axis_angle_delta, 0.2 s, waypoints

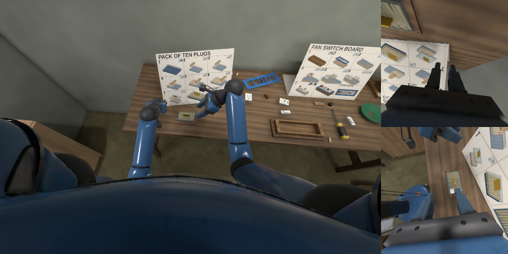R 499 6 148, -1 58 -82, 100 1 0, 52. L 564 221 99, 76 1 -65, -2 100 0, 22. Base. Camera 92 7 789, 44 5 -90, 11 -99 0

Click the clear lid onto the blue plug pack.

done
